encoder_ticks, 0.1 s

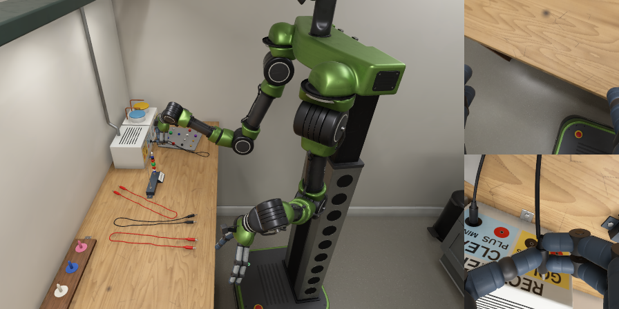R joints 12 13 105 -35 -79 -123, 600 -398 120, 29 -9 -95, -32 93 -18, 1, tips 0 -8 125, 12 9 129, -12 10 130. L joints 44 -17 144 45 -113 70, 362 361 152, 47 25 -85, 22 -96 -16, 126, tips 0 75 145, 12 -74 147, -12 -74 147. Torso joints 665. Base. Camera 453 928 961, -14 -80 -58, -99 15 3
2185,2197,3247,1651,1152,653,1,0,-8,125,12,9,129,-12,10,130,2544,1850,3689,2565,759,2840,126,0,75,145,12,-74,147,-12,-74,147,665,0,0,2048

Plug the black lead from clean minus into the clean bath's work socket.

2261,2263,3159,1656,1136,693,0,0,11,110,12,-9,118,-12,-10,116,2544,1849,3690,2565,759,2840,126,0,75,145,12,-74,147,-12,-74,147,665,0,0,2048
